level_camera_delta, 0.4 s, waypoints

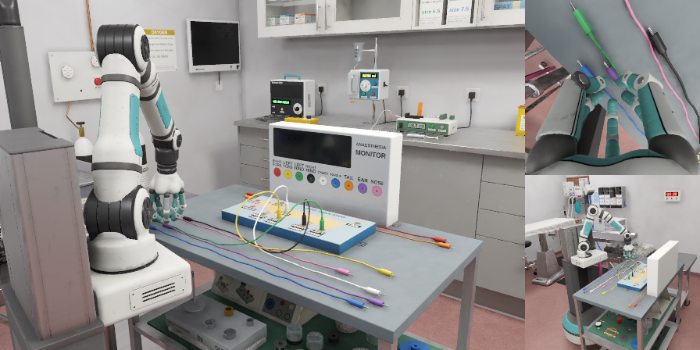R -313 489 1372, -10 99 9, 73 13 -67, 29, tips 0 -22 147, 22 -7 147, 14 18 147, -13 19 147, -22 -7 147. Base. Camera 537, -1 26 97, 100 2 0

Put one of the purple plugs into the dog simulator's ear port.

R509522505523501524490t500505499i494502499m496495499r503496499l505502499 B500500500
